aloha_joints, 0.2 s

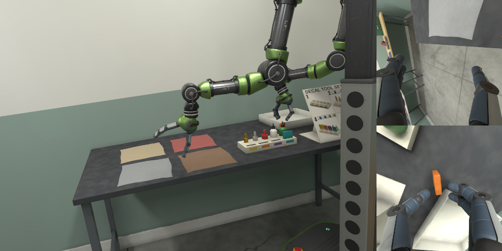R joints -19 3 81 2 -114 4, 416 -103 897, 15 4 -99, 95 26 15, 35, tips 0 -27 145, 12 26 147, -12 26 147. L joints 62 8 83 0 -85 0, 337 696 971, 34 62 -70, -33 -62 -71, 126, tips 0 75 145, 12 -74 147, -12 -74 147. Torso joints 839. Base. Camera -679 1208 1331, 83 -50 -25, -54 -84 -12
[1.080, 0.132, 1.448, 0.008, -1.487, -0.006, 1.00, 0.000, 0.075, 0.145, 0.012, -0.074, 0.147, -0.012, -0.074, 0.147, -0.328, 0.044, 1.407, 0.039, -1.993, 0.072, 0.28, 0.000, -0.027, 0.145, 0.012, 0.026, 0.147, -0.012, 0.026, 0.147, 0.839, 0.000, 0.000, 0.000]

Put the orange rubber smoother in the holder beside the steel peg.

[1.080, 0.132, 1.447, 0.007, -1.487, -0.006, 1.00, 0.000, 0.075, 0.145, 0.012, -0.074, 0.147, -0.012, -0.074, 0.147, -0.330, 0.079, 1.335, 0.042, -1.993, 0.079, 0.28, 0.000, -0.027, 0.145, 0.012, 0.026, 0.147, -0.012, 0.026, 0.147, 0.839, 0.000, 0.000, 0.000]
